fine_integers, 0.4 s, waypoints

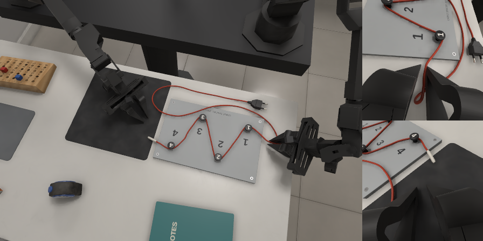R 475 125 814, 35 57 -74, 87 -48 5, 16. L 467 520 821, -12 -59 -80, -98 19 0, 8. Camera 707 329 1467, -35 -12 -93, -26 97 -3
47465,12453,81362,-22807,-13743,-9085,1559,46699,51964,82094,16483,-20003,5448,818

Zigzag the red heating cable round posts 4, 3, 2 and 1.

47174,12026,82768,-22816,-13741,-9069,1561,46756,51972,82226,16482,-20004,5448,1804
